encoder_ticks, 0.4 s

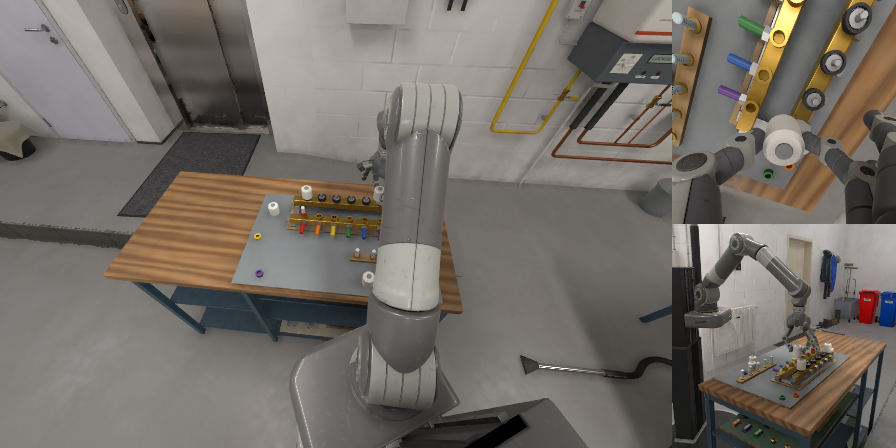R joints 29 41 0 85 -16 63 -39, 612 -300 178, 1 0 -100, 99 -12 1, 36, tips 0 -31 175, 30 95 176, 0 28 178, -30 107 171. Torso joints 837. Base. Head -22 51. Camera 11 128 861, 59 -24 -77, -38 -92 0
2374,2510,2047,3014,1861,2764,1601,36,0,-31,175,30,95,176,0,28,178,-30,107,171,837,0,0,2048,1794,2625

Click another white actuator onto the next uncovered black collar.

2345,2599,2069,2924,1842,2762,1562,21,0,-11,169,30,95,176,0,-1,167,-30,108,171,837,0,0,2048,1794,2625
